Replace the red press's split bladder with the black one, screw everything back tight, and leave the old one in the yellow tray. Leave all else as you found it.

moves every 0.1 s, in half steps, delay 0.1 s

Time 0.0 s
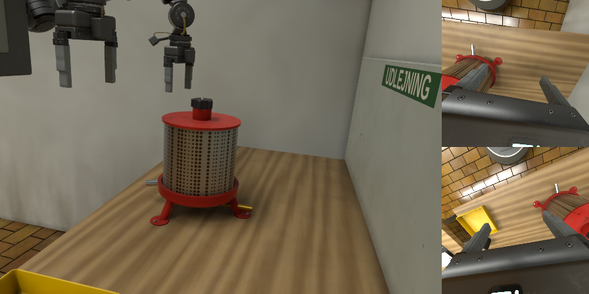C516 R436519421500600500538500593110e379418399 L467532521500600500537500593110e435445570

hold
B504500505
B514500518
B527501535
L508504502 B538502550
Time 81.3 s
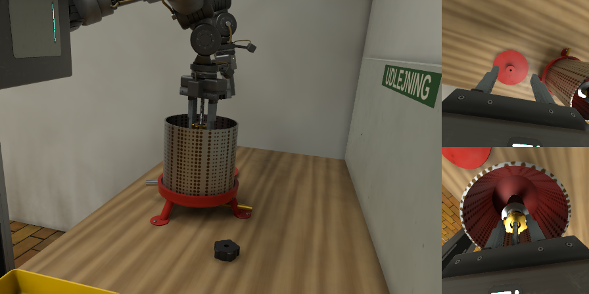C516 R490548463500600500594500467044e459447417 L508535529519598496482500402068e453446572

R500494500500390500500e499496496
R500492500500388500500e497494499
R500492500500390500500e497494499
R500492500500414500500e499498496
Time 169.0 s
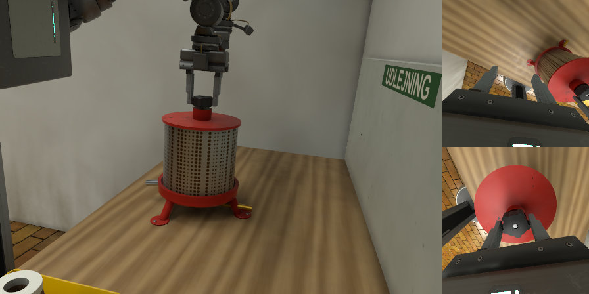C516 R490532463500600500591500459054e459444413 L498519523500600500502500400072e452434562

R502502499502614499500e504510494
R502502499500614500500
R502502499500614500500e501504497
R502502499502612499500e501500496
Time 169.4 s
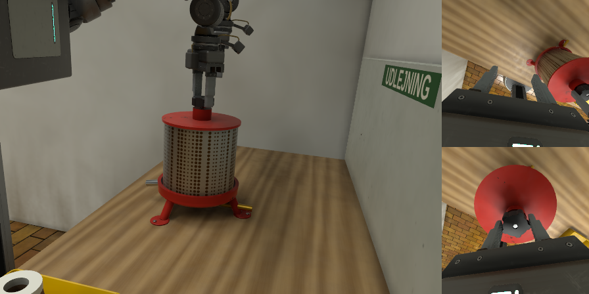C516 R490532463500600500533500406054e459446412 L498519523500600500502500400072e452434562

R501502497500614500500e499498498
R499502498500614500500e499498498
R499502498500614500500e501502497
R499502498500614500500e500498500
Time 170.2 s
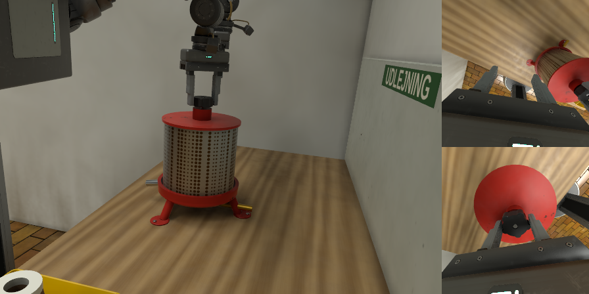C516 R490532463500600500403500474054e459446412 L498519523500600500502500400072e452434562

R499502498500614500500e500498500
R500502500500612500500e500500500
R498502501500612500500e500500500
R498502501500612500500
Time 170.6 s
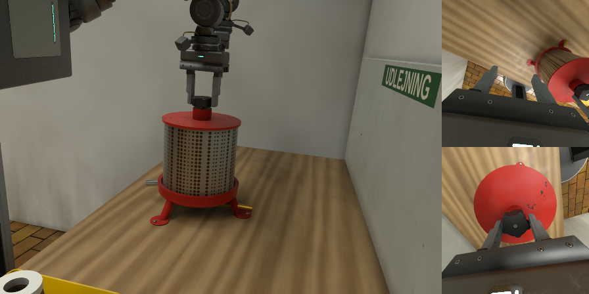C516 R490532463500600500416500554054e459445412 L498519523500600500502500400072e452434562

R498502501500604500500e500500500
R500500500500566500500
R500500500500526500500
hold
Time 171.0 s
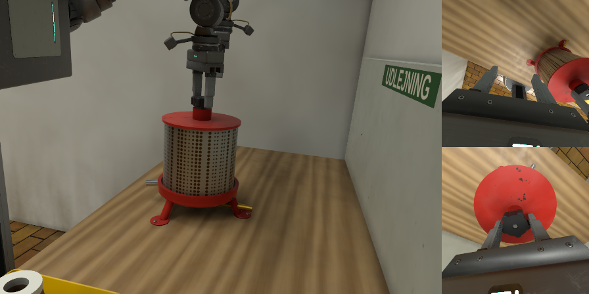C516 R490532463500600500452500588054e459446412 L498519523500600500502500400072e452434562

hold
R500502500500500500515
hold
hold
R500500500
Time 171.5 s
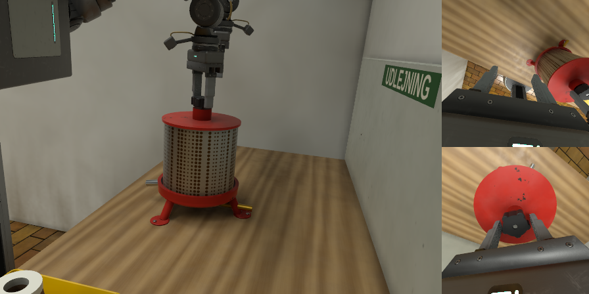C516 R490533463500600500452500588069e459446412 L498519523500600500502500400072e452434562

R500498500500492500500
R500498500500452500500e493484504
R498498501500410500500
R498500501500390500500
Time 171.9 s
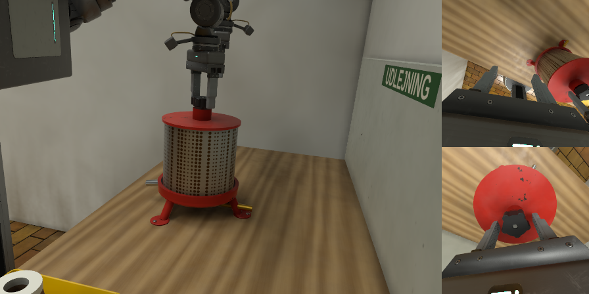C516 R490533463500600500433500574069e458443413 L498519523500600500502500400072e452434562

R500500500500388500500e485472511
R500500500500386500500
R499498498500384500500
R499498498500386500500
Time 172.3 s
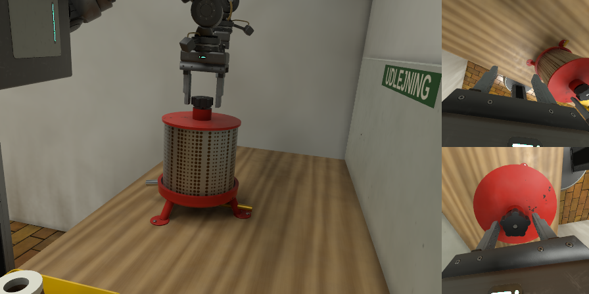C516 R490533463500600500400500501069e455438415 L498519523500600500502500400072e452434562

R500500500500384500500
R500500500502384499500
R500500500502386499500e497494499
R500498500499386498500e499498498
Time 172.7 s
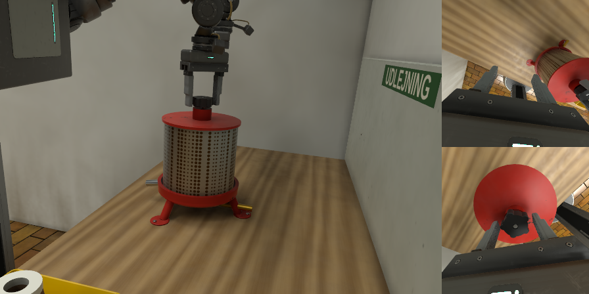C516 R490533463500600500433500426069e454435417 L498519523500600500502500400072e452434562

R500498500499386498500e500500500
R499500498500386500500e501502497
R500500500500384500500e501504497
R500500500500386500500
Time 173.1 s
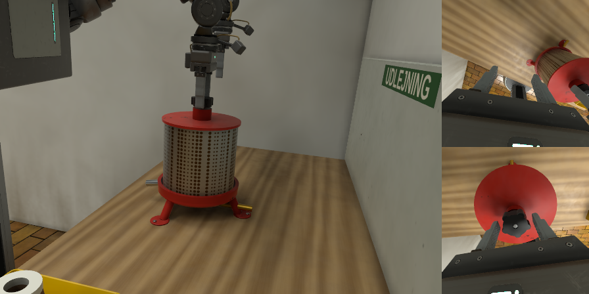C516 R490532463500600500499500400069e454435417 L498519523500600500502500400072e452434562

R500498500500386500500e498498501
R500498500500384500500e503502497
R500500500500384500500
R501500497500384500500e500498500
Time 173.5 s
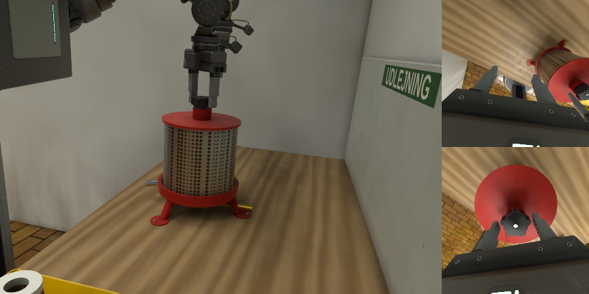C516 R490532463500600500580500441069e453434418 L498519523500600500502500400072e452434562

R500500500500386500500e503504495
R500500500502386499500e503504495
R500500500500386500500e499500498
R499498498500386500500e500500500
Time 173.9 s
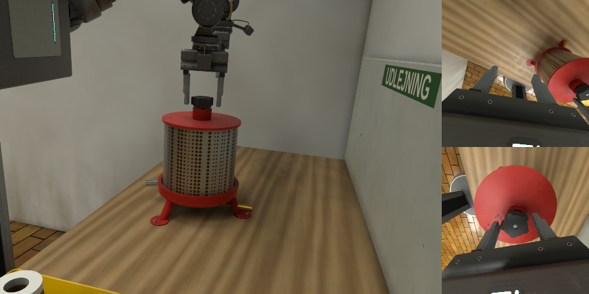C516 R490532463500600500598500519069e454435417 L498519523500600500502500400072e452434562

R500500500500392500500
R500500500500432500500 L500500500
R498500501500472500500
hold
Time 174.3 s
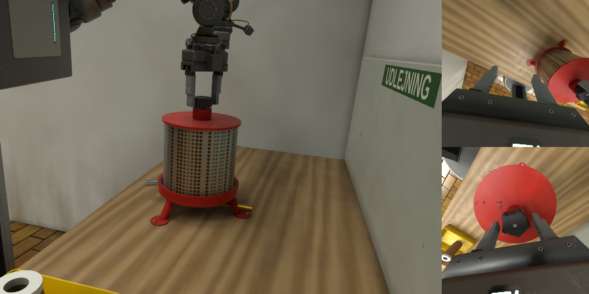C516 R490532463500600500569500573069e453434418 L498519523500600500502500400072e452434562

R500500500
R500500500500502500460
R500500500500502500460
R500498500500500500460
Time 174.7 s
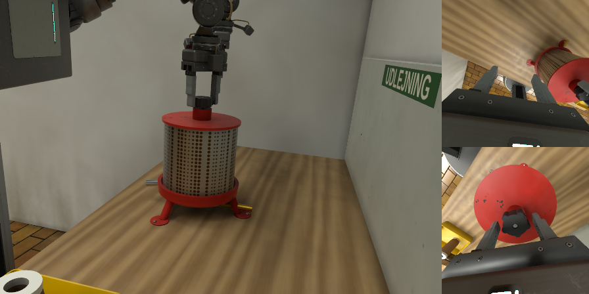C516 R490532463500600500568500573066e453434418 L498519523500600500502500400072e452434562

R500498500500500500460
R500500500500500500460
R500500500500500500490
R500500500500508500490
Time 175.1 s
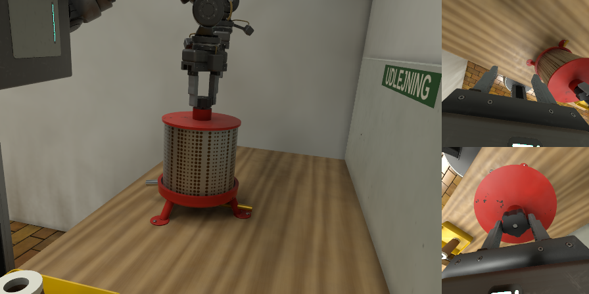C516 R490532463500600500568500573054e453434418 L498519523500600500502500400072e452434562

R500500500500546500490
R500500500500588500500
R500500500500610500500
R500500500500614500500
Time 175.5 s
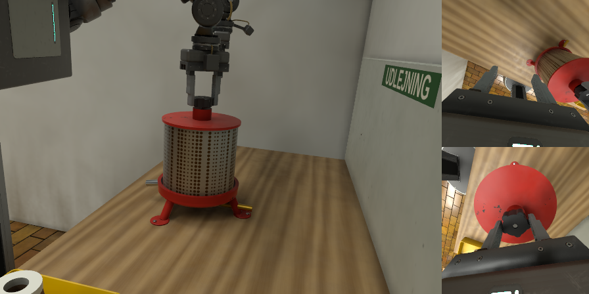C516 R490532463500600500596500529054e455437416 L498519523500600500502500400072e452434562

R500500500500616500500
R501500502500614500500
R501500502500616500500
R503500501500616500500
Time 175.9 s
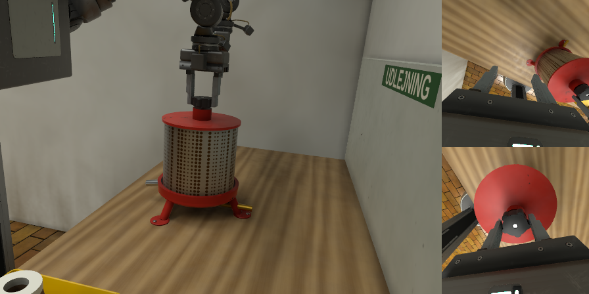C516 R490532463500600500585500448054e458443413 L498519523500600500502500400072e452434562

R503500501500614500500
R502500499500614500500e505510496
R502500499500616500500e498496501
R502500499500616500500e499498503
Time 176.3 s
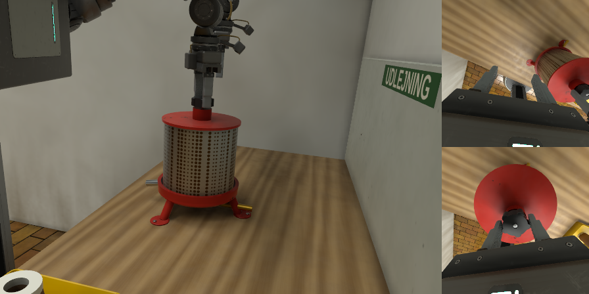C516 R489532463500600500518500402054e459445412 L498519523500600500502500400072e452434562

R502500499500614500500e498498501
R502500499500614500500
R502500499500614500500e501504497
R502500499500616500500e500500500
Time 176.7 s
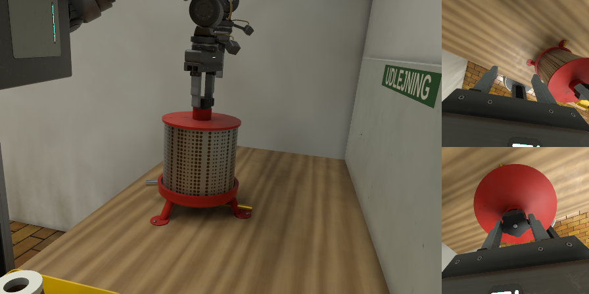C516 R489533463500600500439500420054e460446412 L498519523500600500502500400072e452434562

R502500499500616500500e498496501
R501500497500614500500e497496499
R501500497500614500500e499500498
R501500497500614500500e499498498
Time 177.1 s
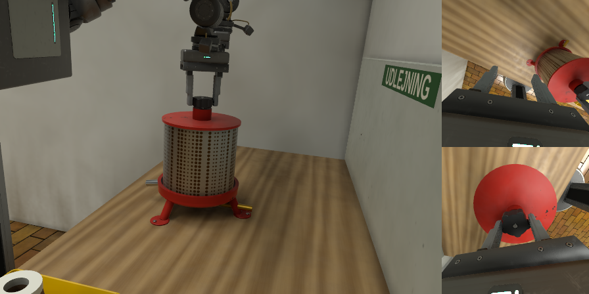C516 R490533464500600499400500492054e459446412 L498519523500600500502500400072e452434562

R501500497500614500500e499498498
R501500497500616500500e499498498
R501500497500614500500e499498498
R499500498500608500500e501502497
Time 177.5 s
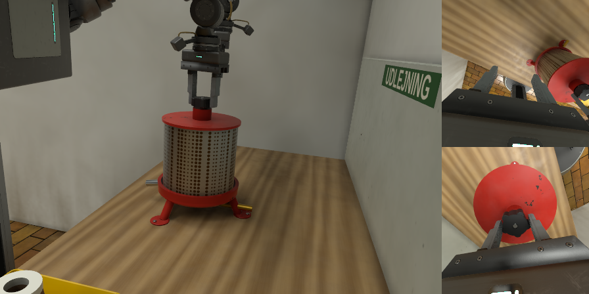C516 R490533463500600500428500569054e459446412 L498519523500600500502500400072e452434562

R499500498500568500500
hold
R499500498500504500500
hold
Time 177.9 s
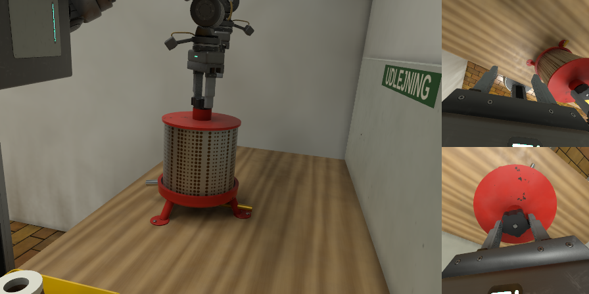C516 R490533463500600500452500588054e460446412 L498519523500600500502500400072e452434562

hold
R499500498500500500515
hold
hold
hold
